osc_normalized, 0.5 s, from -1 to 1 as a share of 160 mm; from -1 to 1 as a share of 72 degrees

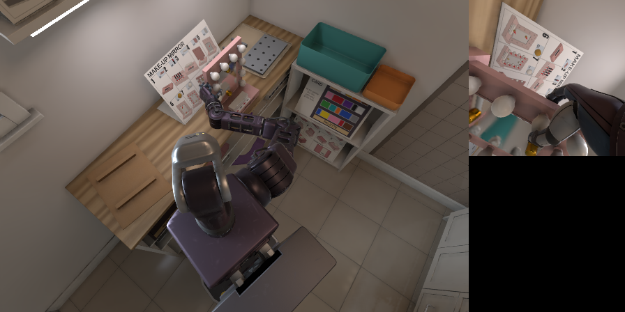R 574 -351 1011, 46 -85 -25, 89 46 6, 54, tips 16 7 105, 20 73 106, 5 73 105, -8 33 54, -18 33 49. Base. Camera -49 16 1817, 35 -25 -90, -64 -76 -4

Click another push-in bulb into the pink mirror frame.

[0.000, 0.000, 0.000, 0.002, 0.001, 0.001, 0.02, -0.018, -0.189, 0.036, 0.006, 0.078, 0.005, 0.002, 0.075, 0.017, 0.000, -0.001, 0.009, 0.001, 0.000, 0.008, 0.000, 0.000, 0.000]
